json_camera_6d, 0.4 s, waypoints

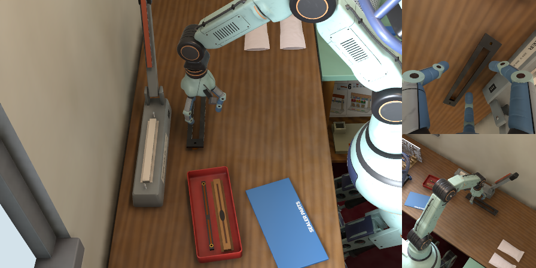R -1 -75 1644, 7 63 77, -100 2 8, 85, tips 0 -51 147, 43 25 147, -43 25 147. Base. Camera 1317, -8 -63 -77
{"arm": {"position": [-0.001, -0.075, 1.644], "rotation": [-0.039, 0.776, -0.630, -0.997, 0.015, 0.080], "gripper": 0.085, "thumb": [0.000, -0.051, 0.147], "index": [0.043, 0.025, 0.147], "middle": [-0.043, 0.025, 0.147]}, "base": [0.000, 0.000, 0.000]}

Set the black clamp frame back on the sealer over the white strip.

{"arm": {"position": [-0.025, -0.089, 1.704], "rotation": [-0.039, 0.777, -0.629, -0.996, 0.017, 0.082], "gripper": 0.085, "thumb": [0.000, -0.051, 0.146], "index": [0.044, 0.025, 0.147], "middle": [-0.043, 0.026, 0.147]}, "base": [0.000, 0.000, 0.000]}
